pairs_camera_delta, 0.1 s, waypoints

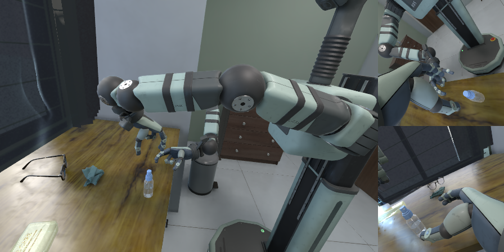R -85 139 651, -50 51 -70, -87 -29 40, 70, tips 13 -2 104, 20 80 106, 5 81 105, -9 34 55. L -117 70 532, -13 91 38, -80 13 -58, 60, tips 13 -3 104, 20 -75 105, 5 -76 105, -8 -34 55. Camera 464, 12 -92 -38

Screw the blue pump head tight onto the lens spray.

R: position x=+7 y=-8 z=+8 rotation rx=-0.4 ry=+0.4 rz=-0.2 grip=+1 thumb thumb_x=+0 thumb_y=+0 thumb_z=+0 index index_x=+0 index_y=+0 index_z=+0 middle middle_x=+0 middle_y=+1 middle_z=+0 ring ring_x=+0 ring_y=+0 ring_z=+0 | L: position x=+0 y=+1 z=+0 rotation rx=+0.3 ry=-0.1 rz=-0.1 grip=-1 thumb thumb_x=+1 thumb_y=-1 thumb_z=+0 index index_x=+0 index_y=+0 index_z=+0 middle middle_x=+0 middle_y=+1 middle_z=+0 ring ring_x=+0 ring_y=+0 ring_z=-1
